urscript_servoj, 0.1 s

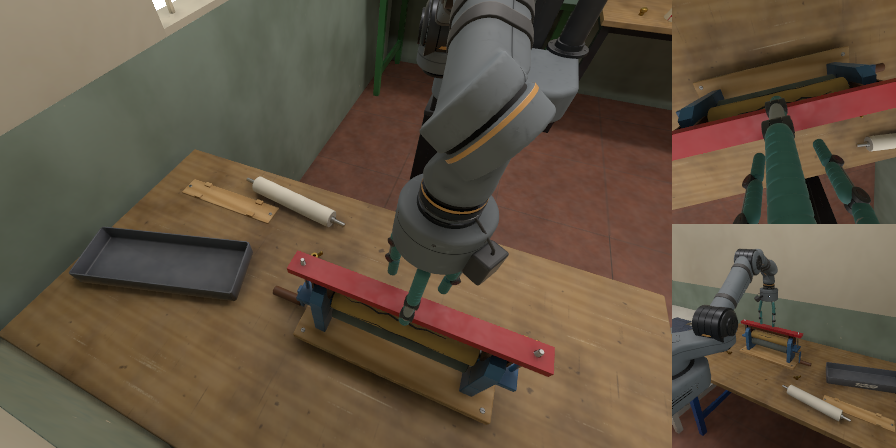R joints 32 -44 49 60 -24 83 -43, 657 9 244, 1 0 -100, 50 -86 1, 78. Torso joints 826. Base. Camera 893 -3 690, -54 -27 -80, -41 91 -2
servoj([0.5645, -0.7634, 0.8610, 1.0465, -0.4243, 1.4573, -0.7466])
rq_move(100)
set_torso([0.826])
set_base([0.000, 0.000, 0.0000])

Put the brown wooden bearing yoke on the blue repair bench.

servoj([0.6097, -0.8195, 0.9020, 1.0544, -0.3993, 1.3910, -0.7120])
